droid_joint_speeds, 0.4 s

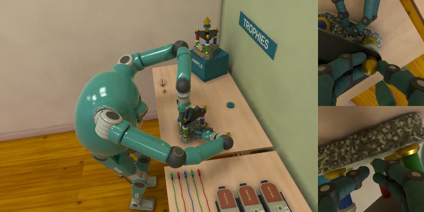R joints 82 37 -71 57 -37 83 1, 466 -10 62, -56 71 -42, -83 -50 26, 3, tips 0 -11 146, 12 10 147, -12 10 147. L joints 119 37 -83 106 -79 81 -29, 397 -29 175, 0 0 -100, -53 -85 0, 14, tips 0 16 145, 12 -15 146, -12 -15 147. Torso joints 429. Base. Camera 422 -884 1056, -14 74 -66, 99 8 -11

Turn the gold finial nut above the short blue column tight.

[0.00, 0.01, 0.00, 0.01, 0.00, 0.00, 0.00, 0.97, 0.000, 0.000, 0.000, 0.000, 0.000, 0.000, 0.000, 0.000, 0.000, -0.11, -0.01, 0.13, 0.00, -0.06, 0.12, -2.04, 1.00, 0.000, 0.000, 0.000, 0.000, 0.000, 0.000, 0.000, 0.000, 0.000, -0.001, 0.000, 0.000, 0.000]
